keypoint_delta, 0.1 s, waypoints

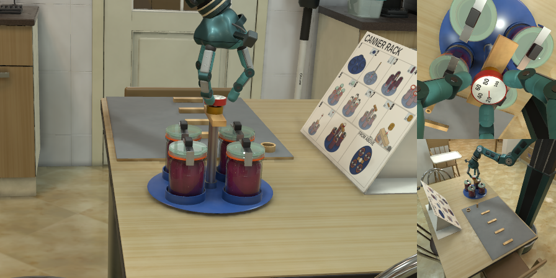R 33 313 1281, 0 100 1, -100 0 -7, 42, tips 0 -28 153, 26 15 152, -25 15 153. Base. Camera 509, 2 30 95, 100 -5 0

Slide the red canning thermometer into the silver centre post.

R534430512544500502455500499t500475500i521512500m479512500 B501500501
